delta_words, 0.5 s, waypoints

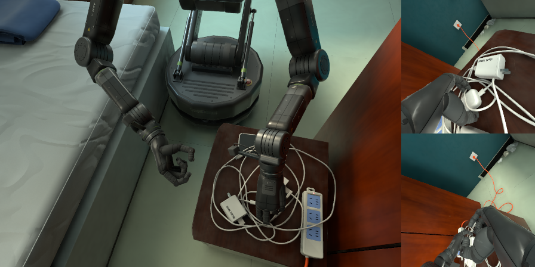R -63 578 226, 96 -4 -27, -23 41 -88, 14, tips 17 26 107, 18 68 108, 6 44 74, -10 40 66, -22 39 60. L 139 730 158, 20 98 -8, 25 3 97, 52, tips 16 -14 125, 23 -81 125, 6 -81 126, -10 -40 66, -21 -39 60. Camera 1147, -7 87 49, 100 8 0

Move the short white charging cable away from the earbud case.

R right 0 open 1t500500500i500500500m500500500r500500500l500500500 L left 2 up 41 away 1 tipaway 0 open 7t499504500i501496500m501498499r500500500l500500500
